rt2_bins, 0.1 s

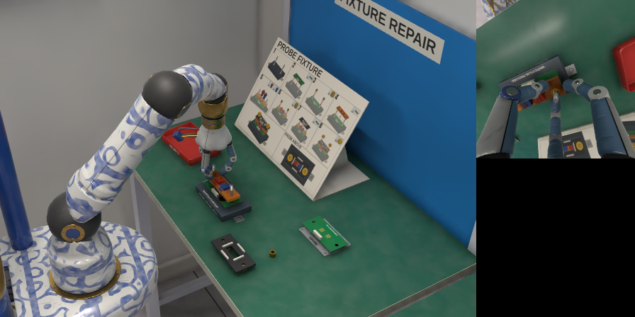R 447 210 70, -1 0 -100, 73 68 -1, 28, tips 0 -22 147, 19 11 147, -19 11 146. Base. Camera -8 -1093 1131, 30 75 -60, 93 -37 0

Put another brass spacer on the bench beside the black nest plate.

0 128 128 128 128 128 128 224 128 128 128 128 128 128 128 128 128 128 128 128
